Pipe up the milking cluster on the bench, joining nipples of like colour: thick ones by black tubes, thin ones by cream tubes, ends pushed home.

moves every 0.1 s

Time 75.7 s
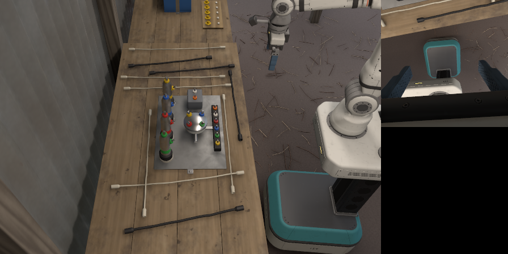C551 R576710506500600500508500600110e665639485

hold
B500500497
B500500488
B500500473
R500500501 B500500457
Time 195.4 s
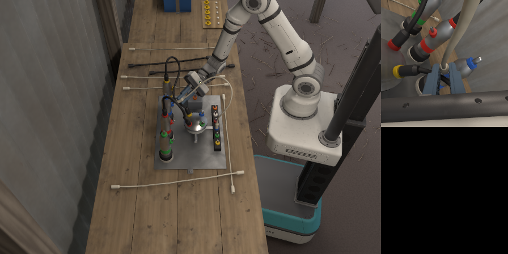C551 R488767505431530434441423526013e558663532

R494503499
R494503499
R495503499
hold
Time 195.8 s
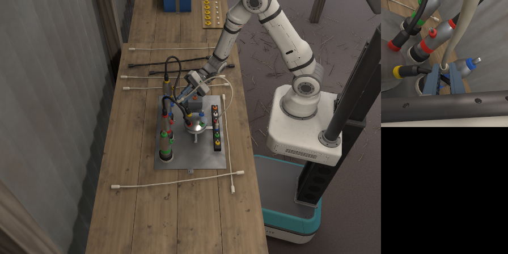C551 R488767505431530434442423526013e559663532

hold
R495503499
R496503499
hold
hold
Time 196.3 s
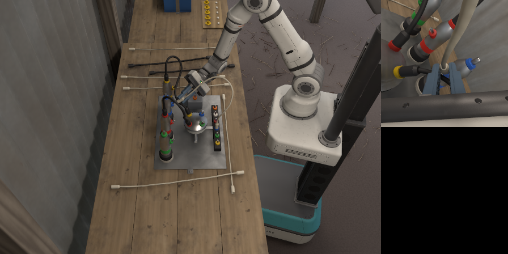C551 R489766505431530435442423526013e559662532

R493503497502503501500
R491503496503504502500
R490504497503504502500
R489506498
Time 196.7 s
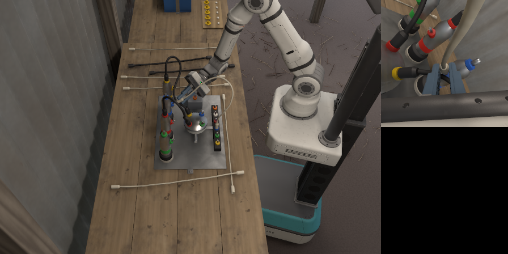C551 R488766504429531437443422526013e559662531

R487507498
R484509498
R481511499
R478512499
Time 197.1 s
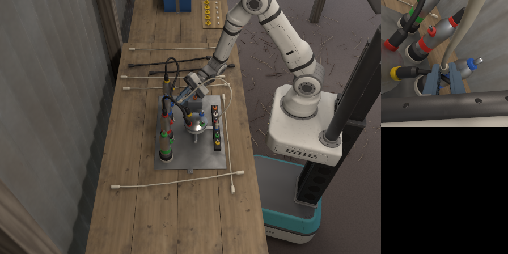C551 R487768504429531437443422526013e557663531

R474514500
R467519500
R492505500500500499500
hold
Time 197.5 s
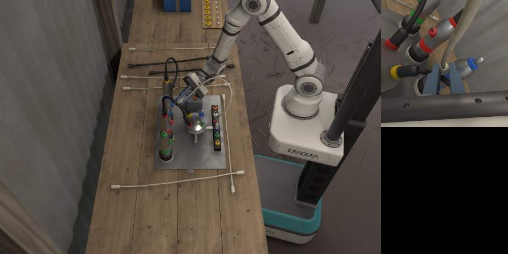C551 R487768505431530434442423526014e557664532

hold
hold
hold
R490506499
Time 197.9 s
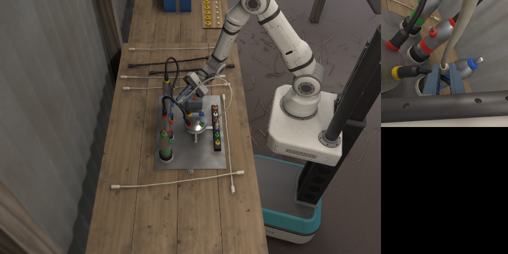C551 R487768504431530434441424526013e557664532

R492504499
hold
R492505499
R493504499
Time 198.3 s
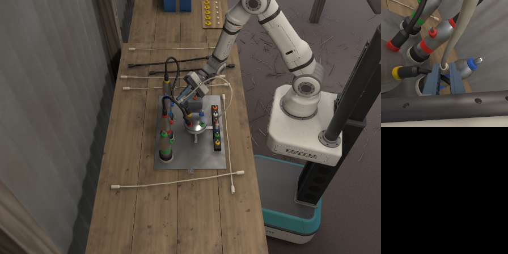C551 R487768504431530434442423526013e558663532

hold
R493504498
R494503499
R494503499
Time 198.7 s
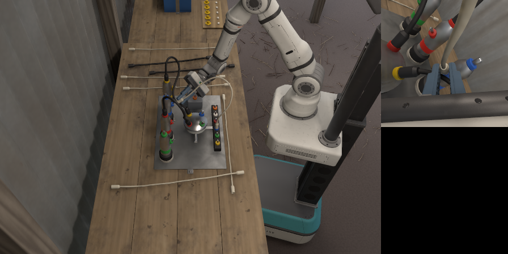C551 R488767505430530435442423526013e558663532

R494503499
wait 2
R494504498
R495503498
hold
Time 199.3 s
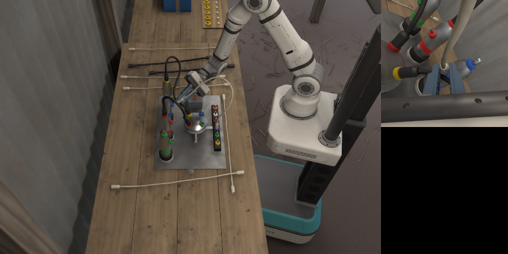C551 R488767505430530435442423526013e559662532

hold
hold
R492505498502502501500
R489506498503503502500
R486508498
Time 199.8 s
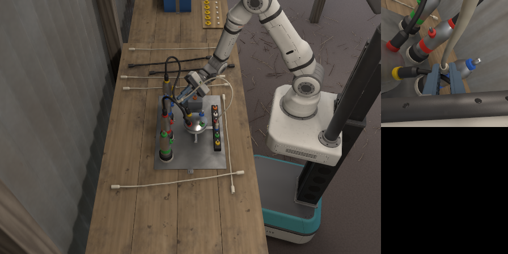C551 R488767504429531436443422526013e559662531

R483510498
R481511499
R478512499
R473515500
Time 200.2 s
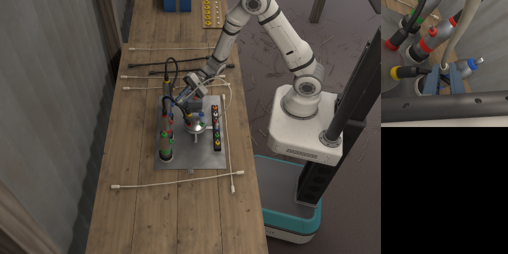C551 R487768504430530435442423526013e556664531

R467519499
R492505500500500499500
R493505500
hold
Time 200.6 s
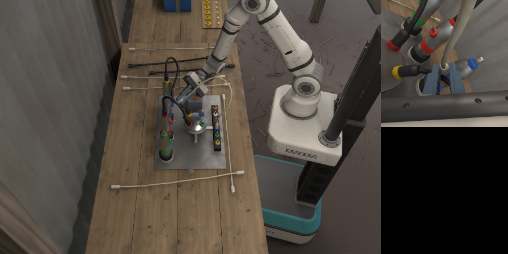C551 R487768505432530433441424526013e557664532

hold
hold
R491505499
hold
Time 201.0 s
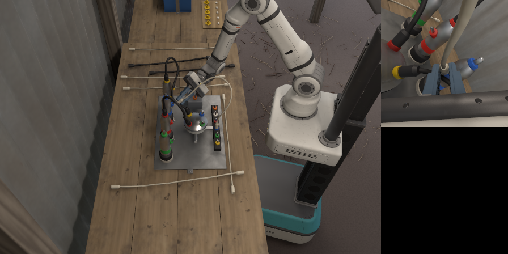C551 R487768505432530433441424526013e557664532

R492504499
R493504499
R493504499
R493504499
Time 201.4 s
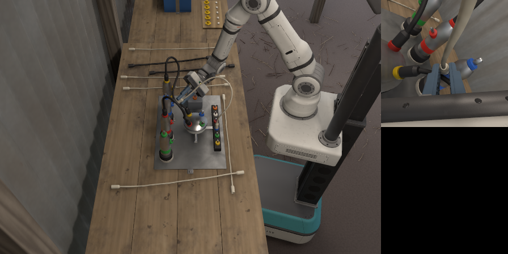C551 R488767505432530433441423526013e558663532

R494504499
R494503499
R494503499
hold
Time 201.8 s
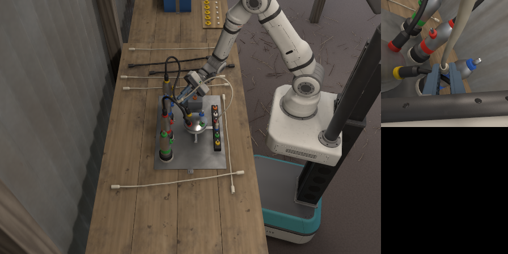C551 R488767505431530434441423526013e558663532

R494504499
hold
R495503499
R496503499
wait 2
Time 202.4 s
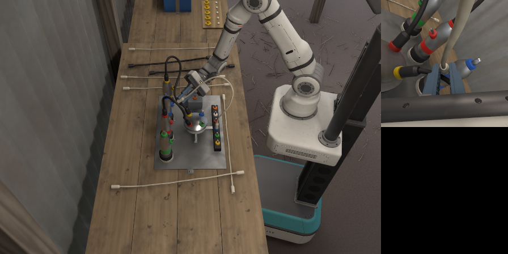C551 R488767505431530434441423526013e559662532

R493504497502502501500
R491504496503504502500
R490504496
R490505498502502501500
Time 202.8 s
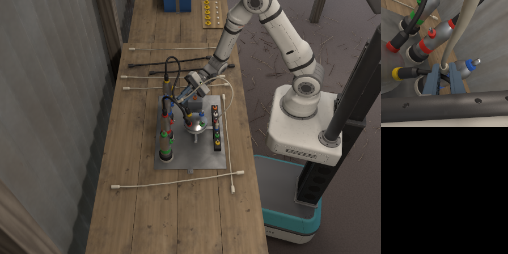C551 R488767504429530436443422526013e559662531

R487507498
R484509498
R481511498
R478512499
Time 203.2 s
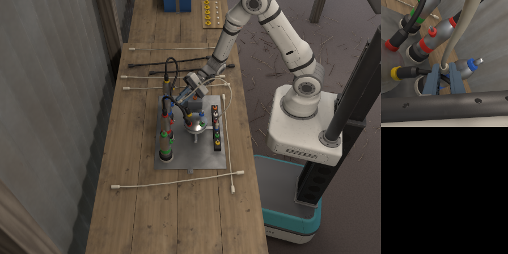C551 R486768504430531436442423526013e557663531

R473514499
R467519499
R493505500500500499500
hold
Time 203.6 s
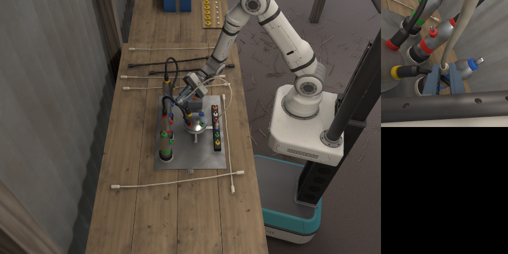C551 R487768504431529433442423526014e557664532

hold
hold
R489506498
R490506498
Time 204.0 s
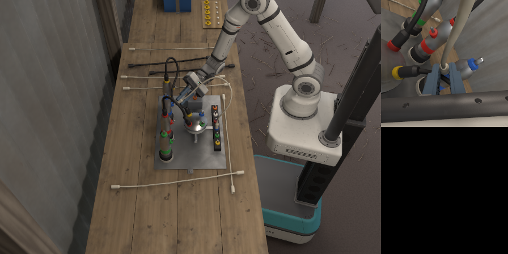C551 R487768504432530433440424526013e557664532

R492504499
hold
R492504499
R493504499
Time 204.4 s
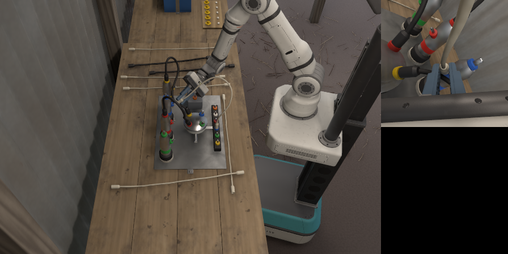C551 R487767504432530433441424526013e558663532

R493504499
R493504498
R494503498
R494503499
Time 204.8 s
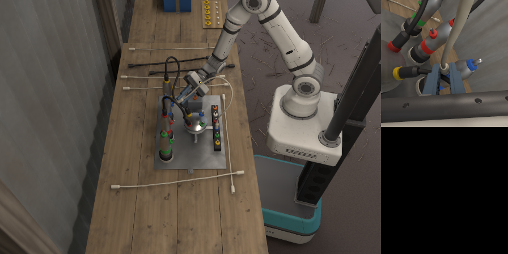C551 R488767504432530434441424526013e558663532

R494503499
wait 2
R494504498
R495504498
hold
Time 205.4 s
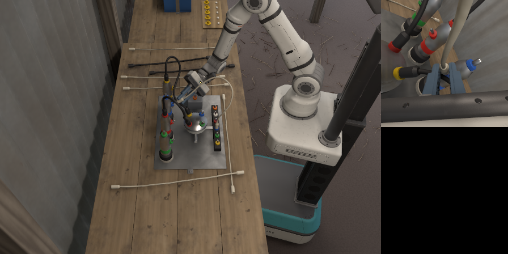C551 R488767505432530434441423526013e559662532

hold
R492504498502502502500
R489505497503503503500
R486507497
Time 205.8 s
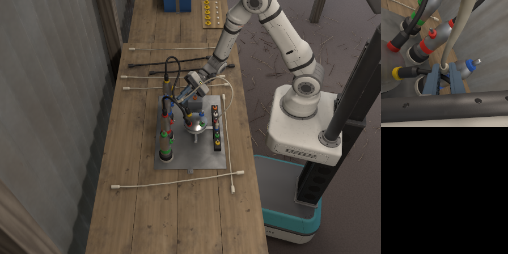C551 R488767504430530435443422525013e559662531

R483509498
R480511499
R478512499
R473514499
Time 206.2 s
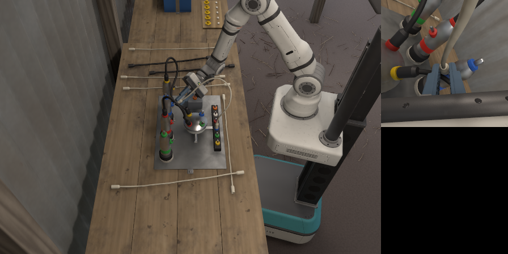C551 R486768504431530434442423525014e556664532

R467519499
R493505500500500499500
hold
hold
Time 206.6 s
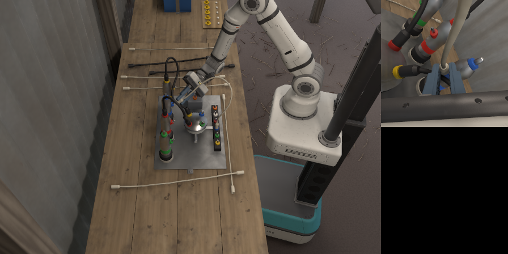C551 R487768504433530432440424525013e557664533

hold
hold
R490505498
R492504499
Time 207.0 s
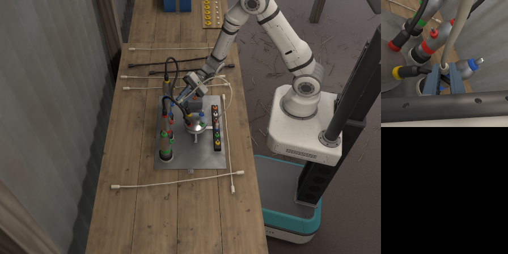C551 R487768504433530432440424525013e557664532

R492504499
R492504499
R493504499
R493504498
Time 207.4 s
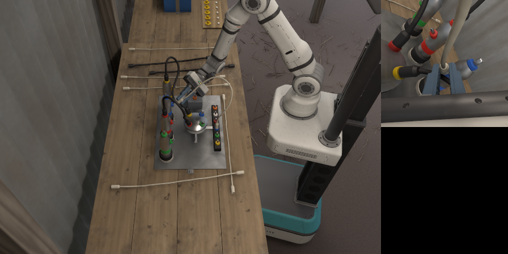C551 R488767504433530432440424525013e558664532

R493503498
R494503499
R494503499
R494503498
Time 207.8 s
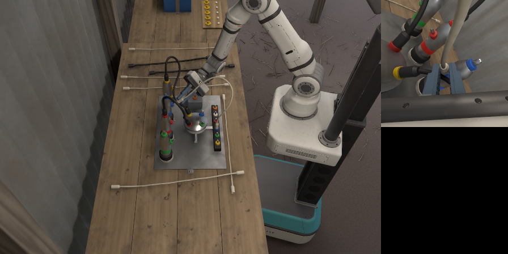C551 R488767505433530433441424525013e558663532

R494504498
hold
R494504499
R495503498
R495503498
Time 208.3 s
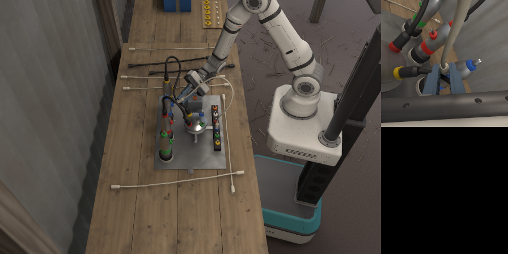C551 R488767505432530433441424525013e559663532

hold
hold
R505497498
R515489497503500500500
R522484493507496500500
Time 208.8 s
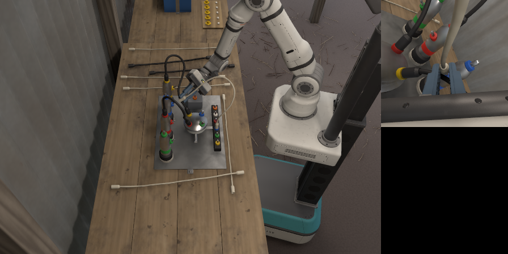C551 R491764505432531434441423525013e563659531

R525483490511492500500
R524482491513490501500
R524483491514490501500
R520485492513491500500
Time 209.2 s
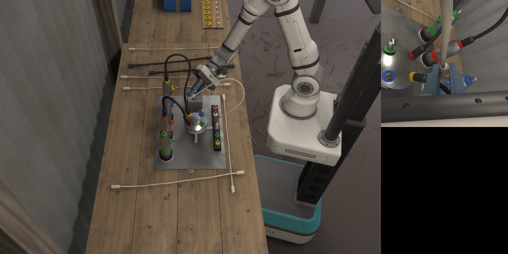C551 R501757501440542432440420503013e577650525

R517488494510492500500
R509493497506495500500
R503497499
hold
